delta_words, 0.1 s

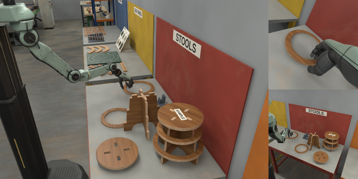R -94 903 1776, 1 100 5, 93 -3 37, 39, tips 20 27 148, 31 85 150, 8 85 150, -13 48 80. Base. Camera 976, -1 46 89, 100 2 0

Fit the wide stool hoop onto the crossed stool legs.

R left 4 down 14 away 25 tipnear 1 ccw 4 tipleft 1 open 1t500500500i500500500m500500500r500500500 B500500500
